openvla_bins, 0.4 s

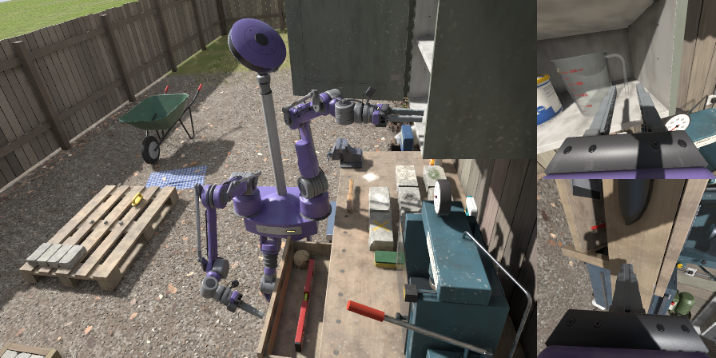R -33 552 1507, 89 44 -11, 28 -73 -63, 0. L 479 -200 1181, 90 12 -42, -41 57 -71, 36. Camera 1304, -13 -84 -52

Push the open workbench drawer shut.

128 128 128 128 128 128 0 91 122 145 128 128 128 243
